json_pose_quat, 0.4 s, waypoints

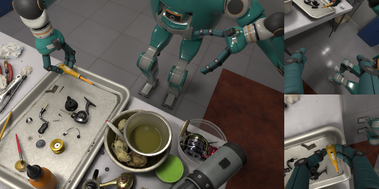R 673 -208 798, -8 18 -98, -98 17 11, 17, tips 0 -18 145, 12 15 146, -12 18 146. L 398 193 862, 24 -72 -65, -76 -55 34, 126, tips 0 75 145, 12 -74 147, -12 -74 147. Camera 1026 223 1375, -55 -20 -81, -46 88 9
{"right": {"position": [0.673, -0.208, 0.798], "rotation": [0.027, -0.637, 0.765, 0.093], "gripper": 0.017, "thumb": [0.000, -0.018, 0.145], "index": [0.012, 0.015, 0.146], "middle": [-0.012, 0.018, 0.146]}, "left": {"position": [0.398, 0.193, 0.862], "rotation": [0.317, 0.838, -0.350, 0.273], "gripper": 0.126, "thumb": [0.000, 0.075, 0.145], "index": [0.012, -0.074, 0.147], "middle": [-0.012, -0.074, 0.147]}}

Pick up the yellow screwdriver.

{"right": {"position": [0.673, -0.207, 0.813], "gripper": 0.002, "thumb": [0.000, -0.002, 0.138], "index": [0.012, 0.003, 0.141], "middle": [-0.012, 0.004, 0.141]}}
